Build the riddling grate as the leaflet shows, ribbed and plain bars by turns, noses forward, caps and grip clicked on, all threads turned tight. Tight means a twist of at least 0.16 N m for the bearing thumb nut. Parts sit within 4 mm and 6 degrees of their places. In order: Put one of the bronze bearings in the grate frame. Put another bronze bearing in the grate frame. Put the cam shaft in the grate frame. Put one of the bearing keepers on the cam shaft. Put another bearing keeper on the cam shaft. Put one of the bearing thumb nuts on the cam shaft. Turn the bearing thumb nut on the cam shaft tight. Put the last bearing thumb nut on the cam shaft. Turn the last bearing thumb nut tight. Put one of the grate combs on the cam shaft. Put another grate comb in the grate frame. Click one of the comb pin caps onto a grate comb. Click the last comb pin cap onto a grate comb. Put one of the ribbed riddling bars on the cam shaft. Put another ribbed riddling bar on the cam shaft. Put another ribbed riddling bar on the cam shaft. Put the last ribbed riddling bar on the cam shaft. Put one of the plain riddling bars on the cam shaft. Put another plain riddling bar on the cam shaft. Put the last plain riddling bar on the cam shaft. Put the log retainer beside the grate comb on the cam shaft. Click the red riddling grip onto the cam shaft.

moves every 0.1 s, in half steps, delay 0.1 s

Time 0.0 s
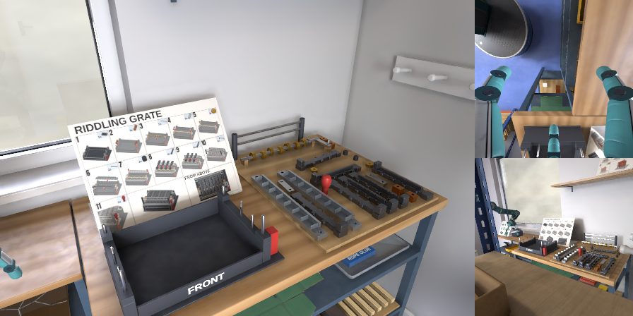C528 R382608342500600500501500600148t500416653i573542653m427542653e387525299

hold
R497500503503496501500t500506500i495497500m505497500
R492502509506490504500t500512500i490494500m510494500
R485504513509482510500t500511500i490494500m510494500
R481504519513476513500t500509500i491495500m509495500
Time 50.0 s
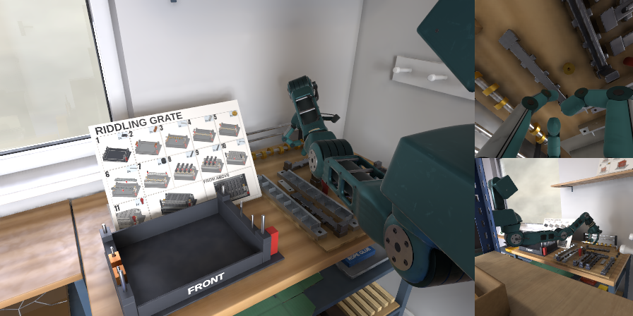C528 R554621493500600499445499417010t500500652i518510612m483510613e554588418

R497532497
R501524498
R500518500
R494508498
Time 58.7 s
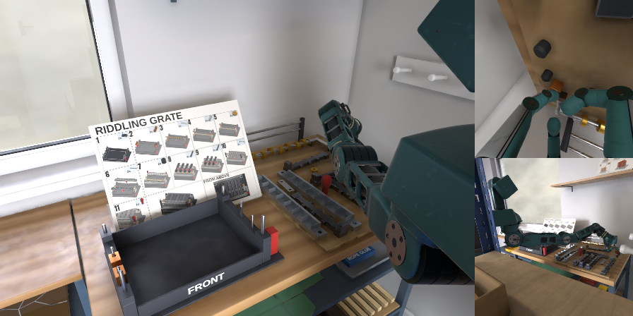C528 R592628518505580560400508498011t500501652i518510612m483510613e569592418

R504510486491500505500
R505508483491502505500
R504508480489504506500t500499501
R503506477489504506500t500498501
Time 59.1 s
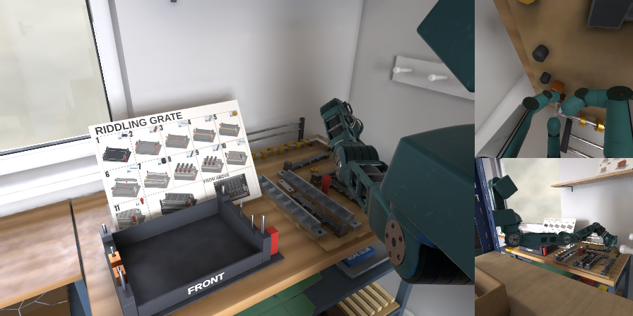C528 R592628516503582557400506498012t500503651i518510612m483510613e570592418

R503506473486506507500t500497502
R500506470486508507500t500497502
R499506467486510507500t500496502
R497508466486512507500
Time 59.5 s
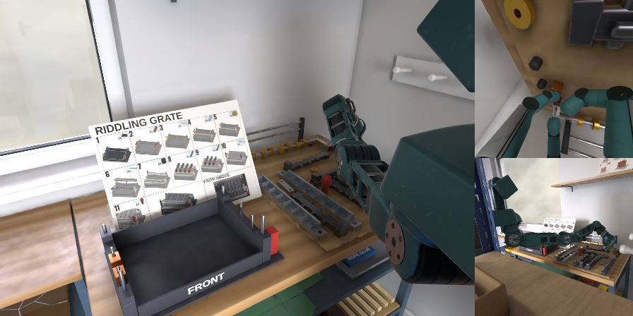C528 R592628511502586550400501502012t500502652i518510612m483510613e571592418

R496508468488516508500t500496502
R494508469490518509500
R491508470491520507500
R488508473492522508500
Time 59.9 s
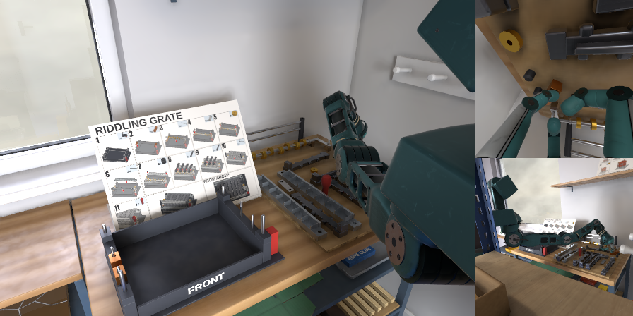C528 R592628505502590544401496513011t500501652i518510612m483510613e570592418

R485508474492524508500t500496502
R485508474492524508500
R482508475491522507500
R479508473489518504500
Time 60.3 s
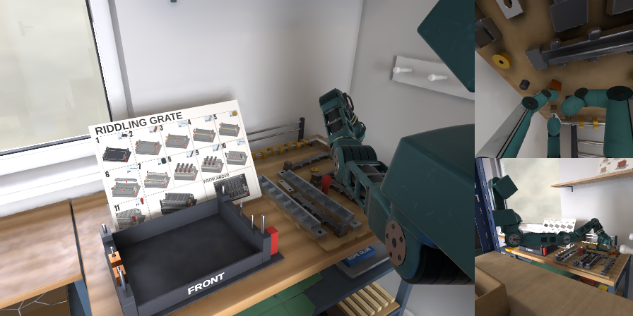C528 R589628500505591540405492529010t500500652i518510612m483510613e568592418

R476508475488514503500
R473508476488510503500
R475508478488506502500
R474508480487502501500
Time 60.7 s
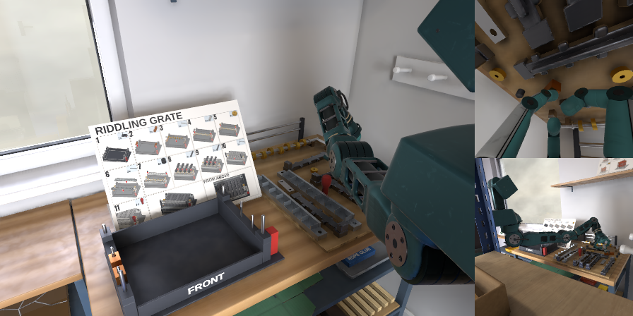C528 R585628495507594534409492540011t500500652i518510612m483510613e566589419

R475508483487500501500
R477508483487498501500
R480508485488496502500
R481508488488494502500
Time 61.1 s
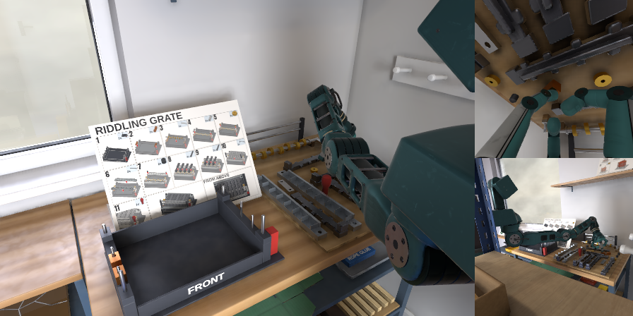C528 R581627491507596528409495541011t500500652i518510612m483510613e563587419

R485508489489494500500t500498502
R486506492491496501500
R491498496
R496488498497498501500
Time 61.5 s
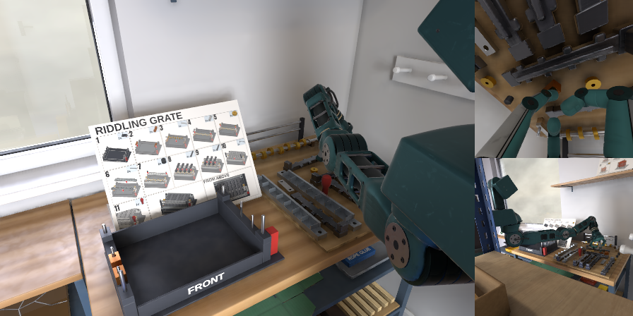C528 R578627489507597522408498538011t500500653i518510612m483510613e562584419

R500468500
R501448498502500501500t500501499
R501438498504500500500t500502498
R499442497504500500500
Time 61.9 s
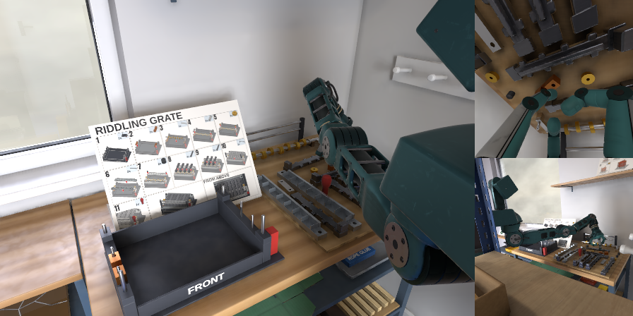C528 R578621489506597522407497538012t500498654i518510612m483510613e562580419

R498452499
R498466499502500501500
R498482499
R500494500
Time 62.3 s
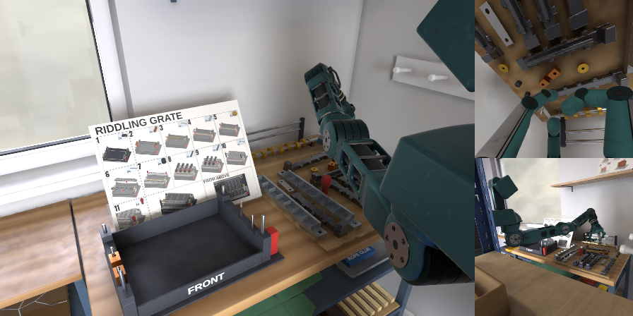C528 R577611489506597524407496537010t500500652i518510612m483510613e561576419

hold
hold
Ri500500501
Rt500488505i503502512m497502511
Rt500460509i517510532m482510532
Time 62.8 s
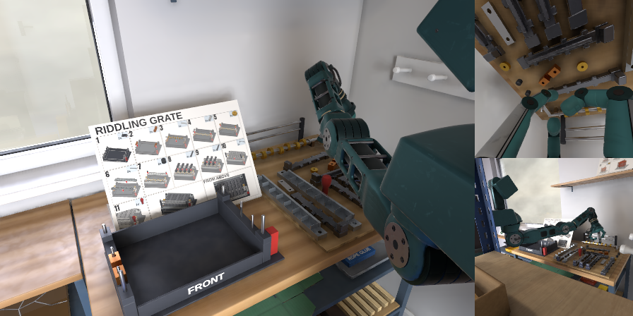C528 R577610489506597524407496537011t500500652i518510612m483510613e562575419

Rt500438506i541523539m459524539
Rt500434497i549528528m450529528
Ri536521510m464521510
Rt500474492i521512499m479512499
